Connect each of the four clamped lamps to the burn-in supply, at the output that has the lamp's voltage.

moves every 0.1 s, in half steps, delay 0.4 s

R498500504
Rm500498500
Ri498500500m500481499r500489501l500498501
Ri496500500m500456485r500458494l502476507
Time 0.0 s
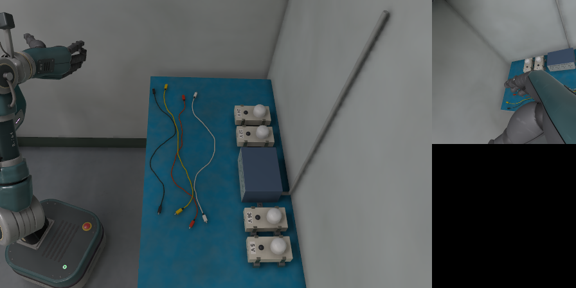C555 R421669432475536590595529514096t515488623i521606624m504606625r487607622l472604602e407713340

Ri495500500m502446462r502437467l506446496
Rm502460457r503451448l507440468
Ri498500500m502484470l505463455
Rl501490466
Rm500499494l500500486
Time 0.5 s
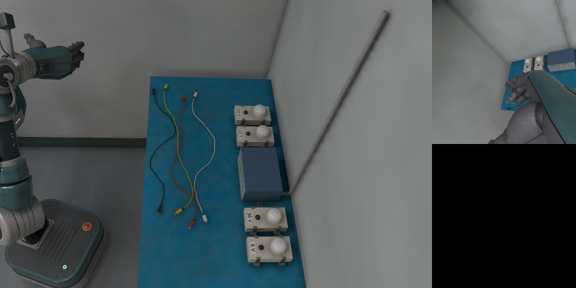C555 R421669432475536590595529514080t515488623i517606624m504560608r488561612l474575609e407713340

Rm500500496r500500498l500502495
R496506504m500500497r500501496l500501497
R496518504e500520498
R498536504r500500498e500538498
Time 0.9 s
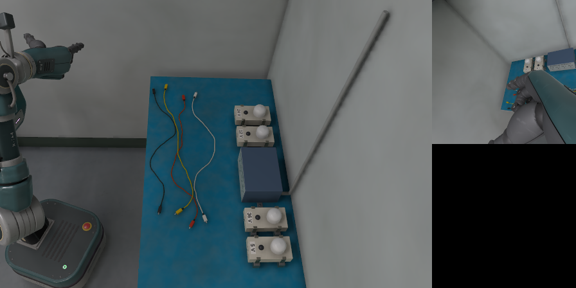C555 R421669432475536590595529514072t515488623i515605624m506544577r490540571l478538563e407713340

R500546502r500500499e500548498
R498548502e500548498
R496540504e500542498
R496526504e500530502
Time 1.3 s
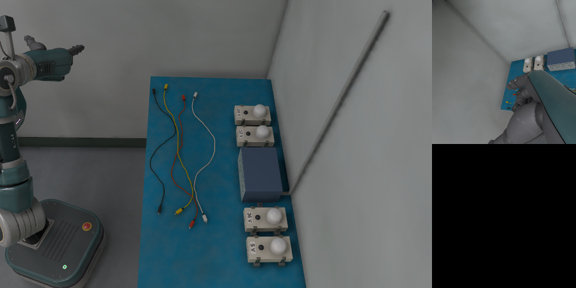C555 R420673432475536590595529514072t515488623i515606624m506544575r490540567l478539560e407717339

R498510504e500516504
hold
hold
hold
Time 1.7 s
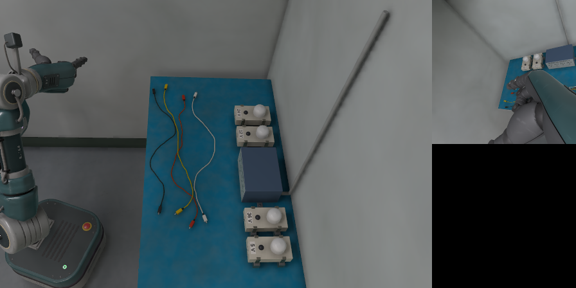C555 R420681431475536590595529514072t515488623i515606624m506544575r490540566l478539560e407726339

hold
R497520488498502500500t500504501i500496501
R495542472496506500500t500510501i500491501
R495562452496510498500t500511501i500489501
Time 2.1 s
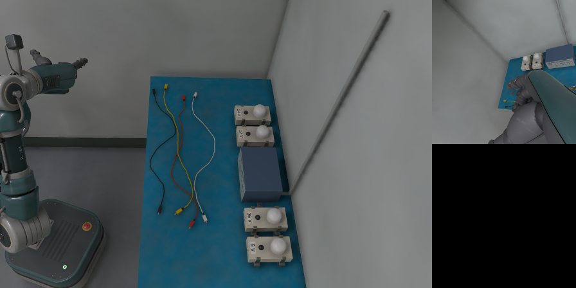C555 R421682432475536590595529514072t515488623i515606624m506544575r490540566l478539560e407726340

R494576440496512498500t500513500i500487500
R496584434494514499500t500512500i500487500
R496584436492514499500t500512500i500487500
R494584438490514499500t500513500i500487500
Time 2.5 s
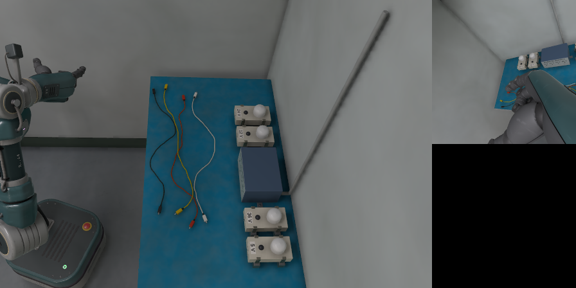C555 R420689426479538590595529510058t515497624i515596625m506544575r490540566l478539560e404732334

R494584438490516501500t500512500i500488500
R494584436492516501500t500510500i500488500
R494584436492518499500t500509500i500490500
R494584436490518499500t500509500i500496500
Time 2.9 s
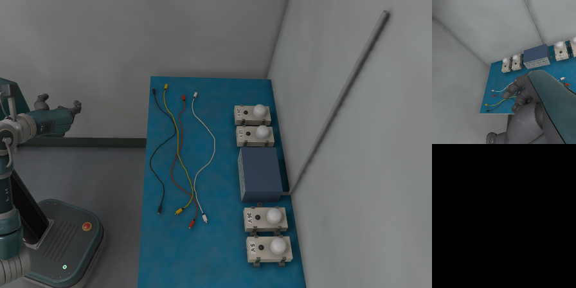C555 R420707411489542590596529498034t515512624i515579625m506544575r490540566l478539560e392747321

R494582436490518499500t500499500
R494582436490520499500t501509498i501488497m500500499r500500499l501500498e387554475
R494584438490522499500t500502500i500498500m500500499r500500499l501500500
R496582440488522499500t500508499i500495499l500500499
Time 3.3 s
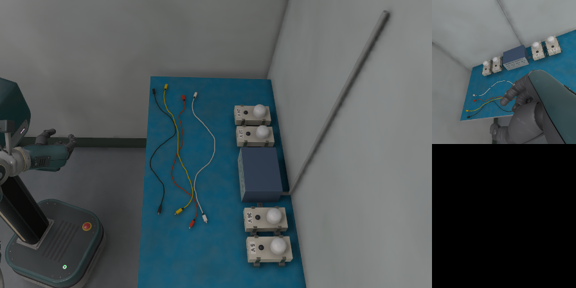C555 R419726396500547588595528484016t515524624i516567625m506544574r490540566l478539560e373761312

R496580440488520499500t499498501i499504502m500500501r500500501l500500501e394548504
R494580438488522499500t500505499i500496499m500500501r499500500l500500499e410564521
R496584438490524501500t499498501i499503501r500500501l500500501e419576534
R494586438488526501500t500499500e426580543
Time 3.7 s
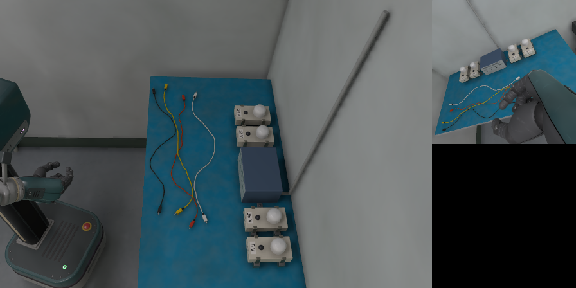C555 R418743382514553583591526468008t516529624i516562625m506544574r490540566l479539559e349771308

R494586436488526499500
R496584436488526499500t500499500
R498584436488528499500
R496584436486528499500
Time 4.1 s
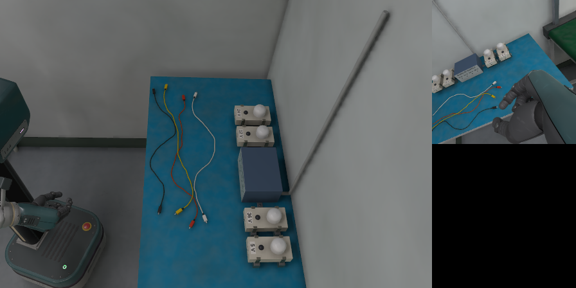C555 R417761368527560576585522452009t515530624i515564625m506544574r490540566l478539560e332785314

R494586438486530499500
R494586440486532499500
R494586440486532499500
R494584438486532499500
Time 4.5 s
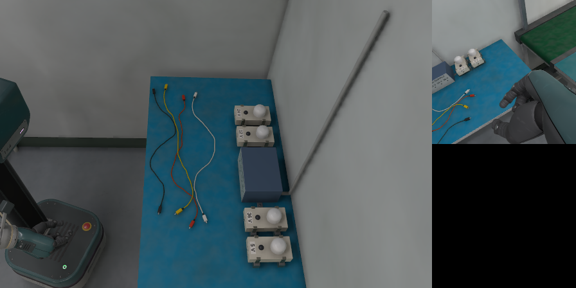C555 R417779353541566563574516435010t515529624i515565626m506544575r490540567l478539560e318800327

R496584438486532497500
R497576446488530497500
R498564458490526499500
R499544472492520499500
